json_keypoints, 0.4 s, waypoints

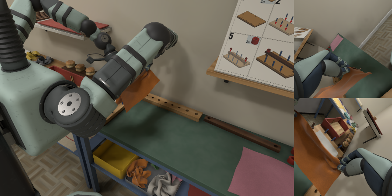R 592 -64 232, 1 0 -100, 0 100 0, 0, tips 13 37 102, 14 47 106, 4 45 104, -11 40 102. L 398 -64 232, -1 0 -100, 0 100 0, 0, tips 13 -33 105, 19 -41 105, 4 -40 106, -11 -39 102. Base. Camera -155 -554 694, 68 44 -58, 55 -83 2
{"right": {"points": [591.3, -64.2, 351.8, 592.4, -73.7, 231.7, 592.3, -53.7, 231.8], "thumb": [12.7, 36.6, 102.3], "index": [14.2, 47.4, 105.5], "middle": [3.7, 45.5, 104.5], "ring": [-10.8, 39.9, 102.4]}, "left": {"points": [398.4, -63.8, 352.4, 397.6, -53.7, 232.4, 397.6, -73.7, 232.4], "thumb": [12.8, -32.9, 104.9], "index": [18.6, -41.0, 105.1], "middle": [4.1, -40.2, 106.4], "ring": [-10.7, -38.6, 102.3]}, "base": [0.0, 0.0, 0.000]}

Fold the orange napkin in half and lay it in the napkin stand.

{"right": {"points": [591.6, -60.2, 355.7, 592.7, -69.8, 235.7, 592.6, -49.4, 235.8], "thumb": [15.5, 54.3, 94.0], "index": [17.0, 30.5, 98.3], "middle": [4.2, 39.3, 101.3], "ring": [-10.8, 39.8, 102.4]}, "left": {"points": [398.7, -59.6, 357.2, 397.8, -49.3, 237.3, 397.8, -69.3, 237.2], "thumb": [15.6, -60.4, 91.2], "index": [15.7, -27.4, 98.7], "middle": [4.1, -30.8, 101.1], "ring": [-10.7, -38.8, 102.3]}, "base": [0.0, -0.2, 0.000]}
